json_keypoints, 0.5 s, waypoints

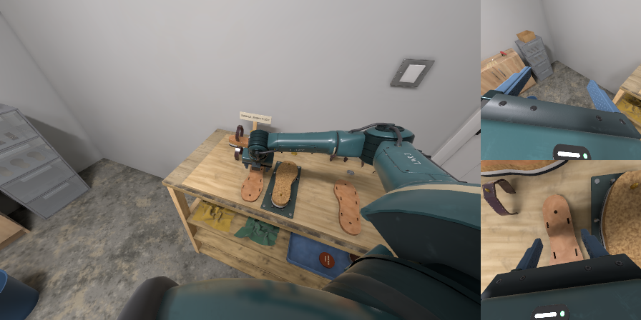R 526 -316 867, 36 -25 -90, -62 -79 -3, 75. L 400 417 1234, 95 11 -29, -1 -92 -39, 110. Base. Head -26 40. Camera 106 -37 1324, 69 -33 -64, -43 -90 0
{"right": {"points": [481.9, -285.5, 974.3, 554.8, -278.2, 868.1, 496.5, -352.9, 865.2]}, "left": {"points": [285.6, 403.7, 1269.3, 398.7, 356.8, 1209.0, 400.6, 476.6, 1259.4]}, "base": [0.0, 0.0, 0.000], "head": [-0.447, 0.697]}

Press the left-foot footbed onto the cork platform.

{"right": {"points": [484.9, -282.1, 961.1, 556.0, -277.1, 853.5, 497.5, -351.8, 853.2]}, "left": {"points": [285.6, 403.7, 1269.3, 398.7, 356.8, 1209.1, 400.5, 476.6, 1259.5]}}
